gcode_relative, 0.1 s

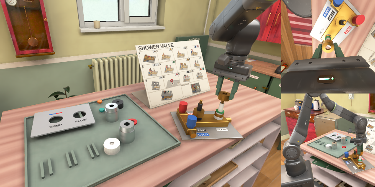R 540 -57 139, -1 0 -100, 69 72 0, 39. Base. Camera -36 252 418, 89 1 -45, 3 -100 3

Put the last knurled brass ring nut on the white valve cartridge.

G91 G1 X-0.3 Y0.1 Z-4.9 A0.0 B0.0 C0.0 S26.3
